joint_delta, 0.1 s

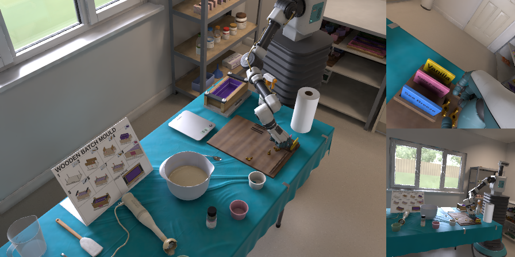R joints 6 47 71 77 -57 -43, 417 -499 36, -4 11 -99, 94 35 0, 27, tips 16 18 107, 16 76 108, 6 44 74, -10 41 66, -21 39 59. Torso joints 407. Base. Camera 1355 -1656 1434, -62 41 -67, 55 83 0

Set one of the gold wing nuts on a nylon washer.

R502497496499500497501t500500500i500500500m500500500r500500500l501500499 B500500500
